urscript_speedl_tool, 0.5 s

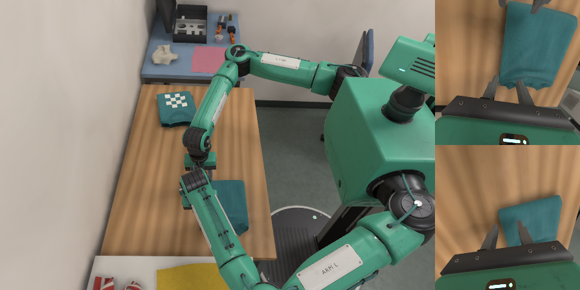R -4 927 622, 14 99 -7, 99 -14 0, 42. L 1 926 480, 14 99 7, 99 -14 0, 41. Base. Camera 999, 4 76 65, 100 -5 0

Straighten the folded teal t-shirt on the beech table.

speedl(in_tool([0.002, -0.009, 0.036, 0.00, 0.00, 0.00]), a=5) # right
rq_move(157) # right
speedl(in_tool([-0.011, -0.009, 0.037, 0.00, 0.00, 0.00]), a=5) # left
rq_move(161) # left
set_base([0.000, 0.000, 0.000])
